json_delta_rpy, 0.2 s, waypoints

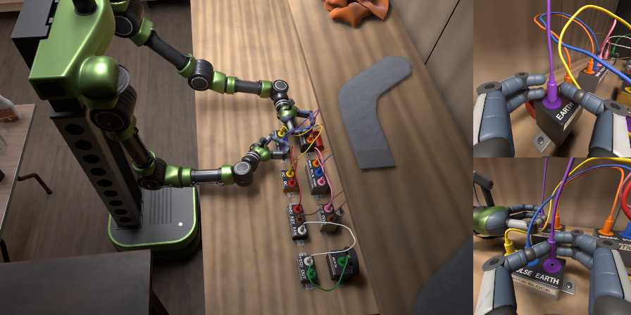R 659 -134 79, 95 31 -2, 31 -95 9, 4, tips 0 -10 125, 12 11 131, -12 11 131. L 764 -78 88, 67 -74 -2, -74 -67 -7, 20, tips 0 20 131, 12 -17 131, -12 -17 131. Base. Camera 374 -1011 1284, 5 57 -82, 100 -10 0

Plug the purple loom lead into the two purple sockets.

{"right": {"position": {"x": -0.2, "y": 0.0, "z": 0.4}, "grip": 0.00, "thumb": {"thumb_x": 0.0, "thumb_y": 13.6, "thumb_z": -8.8}, "index": {"index_x": 0.0, "index_y": -15.2, "index_z": -9.7}, "middle": {"middle_x": 0.0, "middle_y": -16.0, "middle_z": -10.4}}, "left": {"position": {"x": 1.7, "y": -2.0, "z": 0.1}, "rotation": {"roll": 0.1, "pitch": 0.2, "yaw": 0.1}, "thumb": {"thumb_x": 0.0, "thumb_y": 0.3, "thumb_z": 0.1}, "index": {"index_x": 0.0, "index_y": 0.1, "index_z": 0.1}, "middle": {"middle_x": 0.0, "middle_y": -0.4, "middle_z": -0.7}}, "base": {"forward": -0.1, "left": -0.2, "turn_left": 0.0}}
